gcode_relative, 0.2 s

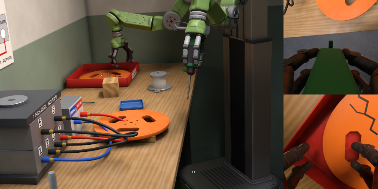R 417 -397 71, -10 -3 -99, 97 24 -11, 70, tips 19 -43 147, 18 43 147, -18 44 147, -18 -43 147. L 443 523 251, 31 29 -91, -56 -71 -42, 35, tips 19 25 146, 18 -26 146, -18 -25 146, -18 24 146. Base. Camera 1109 1875 617, -31 -90 -30, -93 35 -7

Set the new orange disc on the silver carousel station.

T1 G91 G1 X-1.9 Y25.5 Z30.7 A-0.7 B-4.2 C0.3 S75.0
T2 G91 G1 X0.0 Y0.0 Z0.0 A0.0 B0.0 C0.0 S20.1
